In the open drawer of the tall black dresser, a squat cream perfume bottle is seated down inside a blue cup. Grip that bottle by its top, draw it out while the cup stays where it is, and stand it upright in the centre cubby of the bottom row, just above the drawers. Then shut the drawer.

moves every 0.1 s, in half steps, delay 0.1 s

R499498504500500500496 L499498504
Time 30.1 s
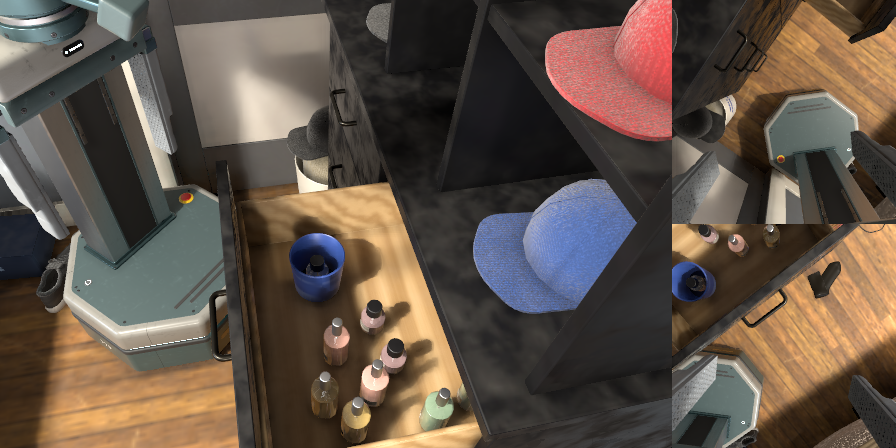C550 R446599341500600500445500417128e365551328 L459579471500600500445500417128e489489548

R501502504
R506510510500500500484
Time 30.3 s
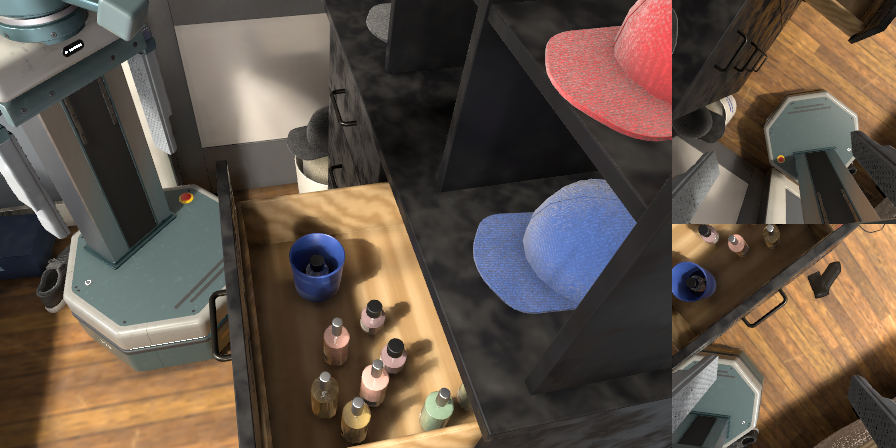C550 R446599341500600500445500417124e365551328 L459579471500600500445500417128e489489548

R517528516497500497500
R531548524491502494481
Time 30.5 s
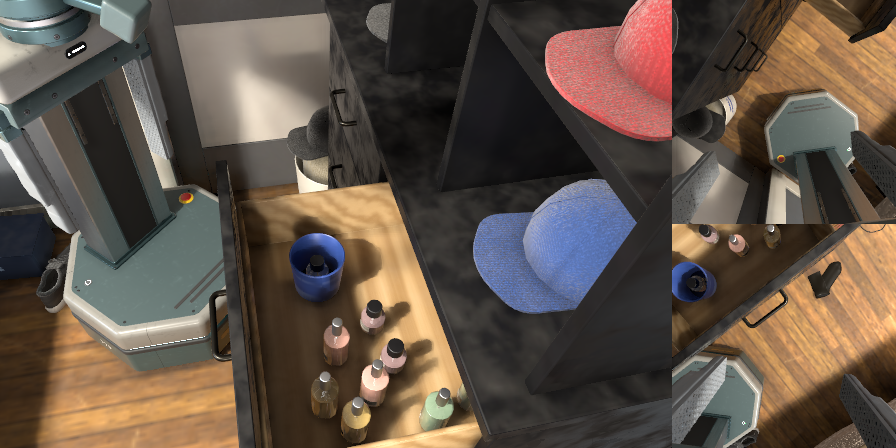C550 R447600342500600500445500417110e365551328 L459579472500600500445500417128e489489548

R545570534486506490500 L500500502
R560588541481512485480
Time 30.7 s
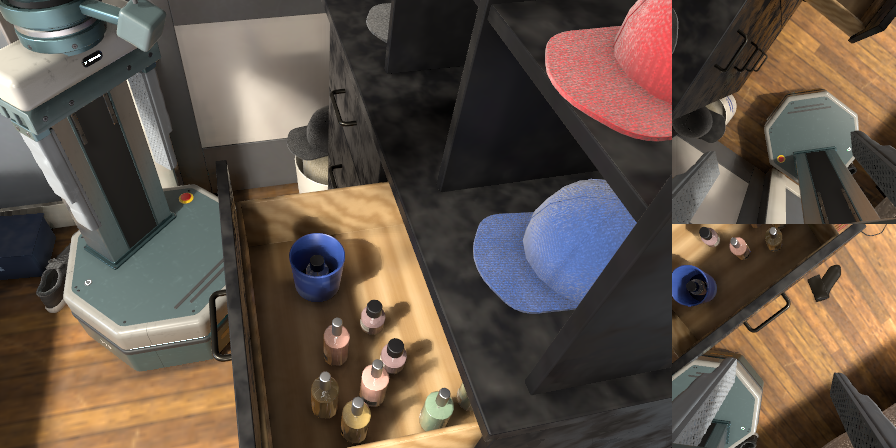C550 R449604344502600498444499417092e366553328 L459579472500600500445500417128e489489548

R568600549478516482500
R574604553475516477481
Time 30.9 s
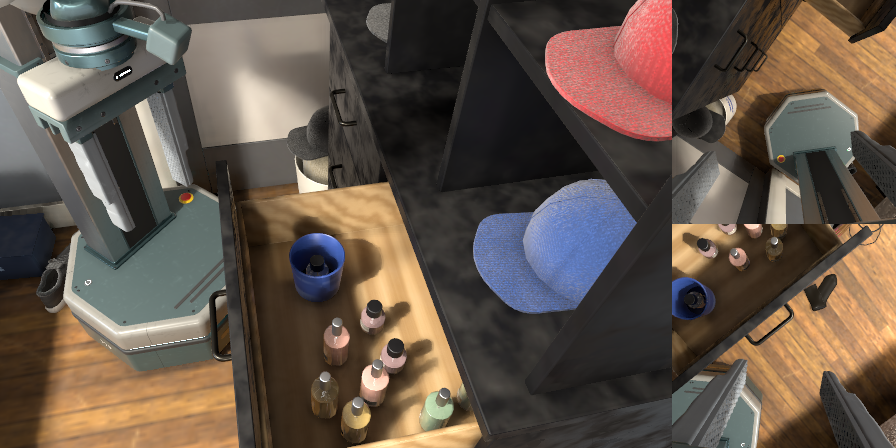C550 R454611347505600492441497419071e369555328 L459579471500600500445500417128e489489548

R575604555475518477500e569542510
R577604557475516476482e575546514
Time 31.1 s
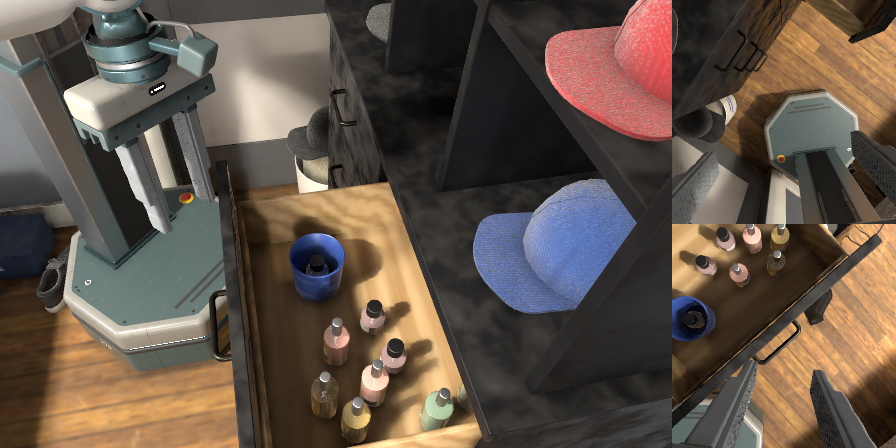C550 R460620350510598485437494422052e374558329 L459579471500600500445500416128e489489548

R576602559477516476500e586548520
R576602561477516474500
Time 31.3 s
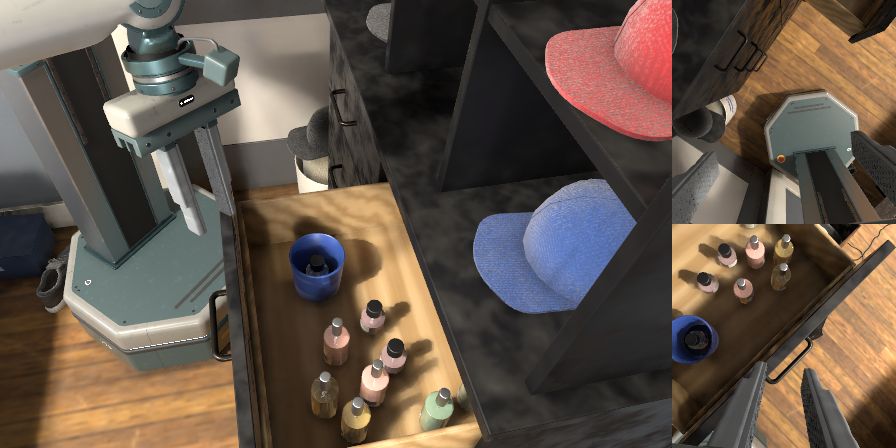C550 R466628354515596478433493426034e379561330 L459579471500600500445500416128e489489548

R576600561477516474500
R575600563476516472500
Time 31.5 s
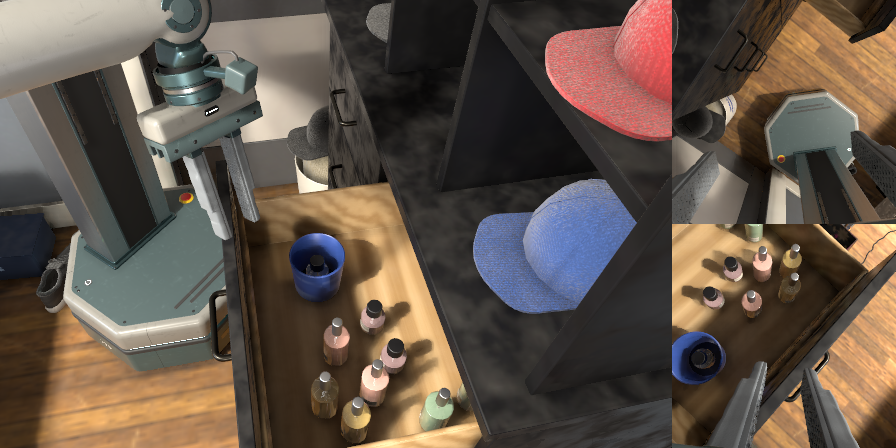C550 R472636359520594471430493429034e386565332 L459579471500600500445500417128e489489548

R575600563476516472500
R575600563478516472500
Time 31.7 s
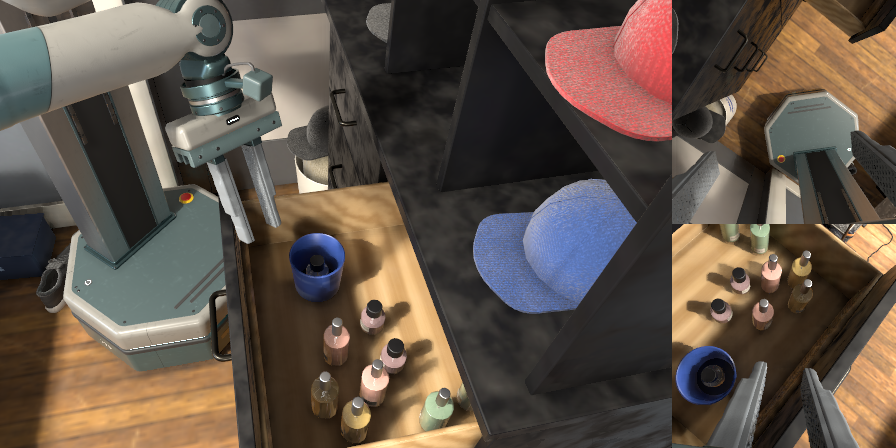C550 R478644364525590464426494433034e394571334 L459579472500600500445500417128e489489548

R573600563483516475500
R569604562492516482500
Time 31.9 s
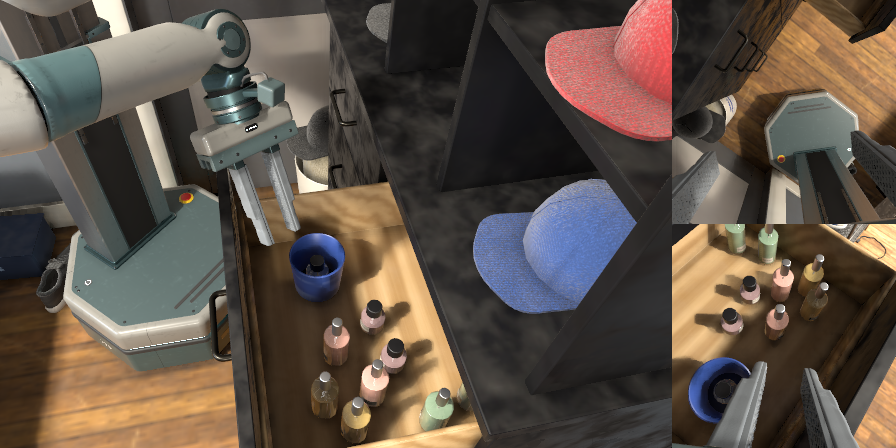C550 R484652369529586458423495437034e402577338 L459579472500600500445500417128e489489548

R560600558497512487500
R550594549500508492500
